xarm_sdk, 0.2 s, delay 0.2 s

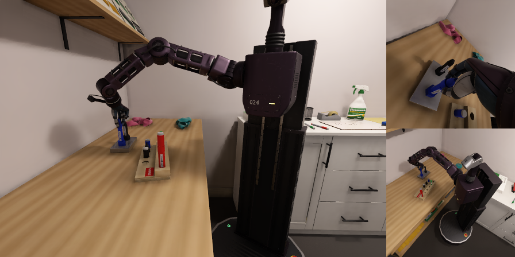R 340 -595 930, 0 0 -100, -85 -53 0, 18, tips 13 23 105, 19 55 105, 6 54 105, -8 36 47, -19 35 43. Base. Camera 806 192 1146, -77 -58 -27, -60 80 0
arm.set_servo_cartesian([340.4, -595.4, 929.7, -179.8, 0.0, -57.8])
arm.set_gripper_position(195)
arm.move_thumb(13.0, 23.5, 104.7)
arm.move_index(19.5, 55.2, 105.1)
arm.move_middle(5.8, 54.0, 105.1)
arm.move_ring(-8.4, 35.7, 47.3)
arm.move_little(-18.6, 34.9, 42.5)
base.move(0.0, 0.0, 0.0)

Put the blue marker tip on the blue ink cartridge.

arm.set_servo_cartesian([340.0, -596.8, 927.0, -179.9, 0.1, -49.9])
arm.set_gripper_position(243)
arm.move_thumb(12.9, 20.3, 104.6)
arm.move_index(19.8, 58.4, 105.1)
arm.move_middle(6.2, 57.1, 105.1)
arm.move_ring(-8.4, 35.8, 47.3)
arm.move_little(-18.3, 34.9, 42.4)
base.move(-0.2, 0.0, 0.0)
